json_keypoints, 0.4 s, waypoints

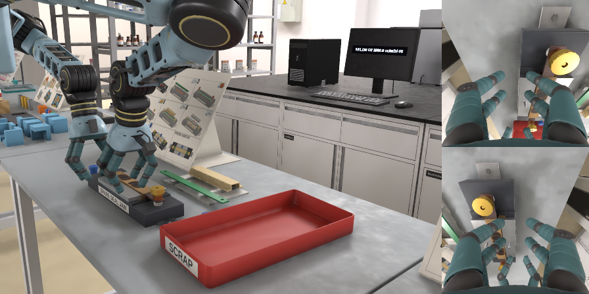R 305 -84 934, 1 24 -97, -100 1 -1, 32, tips 18 -24 131, 19 25 131, -19 24 131, -19 -24 131. L 298 72 909, -1 -26 -97, 100 -1 0, 33, tips 18 25 131, 19 -24 131, -19 -24 131, -19 24 131. Base. Camera -53 -843 1232, 60 75 -27, 78 -62 0
{"right": {"points": [303.9, -113.4, 1050.4, 330.8, -84.3, 934.2, 278.4, -84.0, 933.9], "thumb": [18.4, -24.0, 130.8], "index": [18.6, 24.6, 130.7], "middle": [-18.6, 24.3, 130.8], "ring": [-18.6, -24.3, 130.8]}, "left": {"points": [298.3, 103.1, 1025.0, 324.1, 72.2, 908.9, 271.2, 72.5, 909.2], "thumb": [18.3, 24.7, 131.1], "index": [18.6, -24.5, 131.1], "middle": [-18.6, -23.7, 131.0], "ring": [-18.6, 23.9, 130.8]}, "base": [0.0, 0.0, 0.000]}

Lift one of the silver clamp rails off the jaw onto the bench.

{"right": {"points": [296.8, -108.8, 1020.4, 323.9, -77.9, 904.6, 271.1, -77.7, 904.3], "index": [18.6, 24.5, 130.8], "middle": [-18.6, 23.7, 130.4], "ring": [-18.6, -23.7, 130.4]}, "left": {"points": [298.2, 103.4, 1019.8, 324.0, 72.4, 903.8, 271.3, 72.6, 904.0], "thumb": [18.3, 25.3, 131.3], "index": [18.6, -25.2, 131.3], "middle": [-18.6, -24.1, 131.1], "ring": [-18.6, 23.7, 131.0]}, "base": [0.1, 0.1, 0.000]}
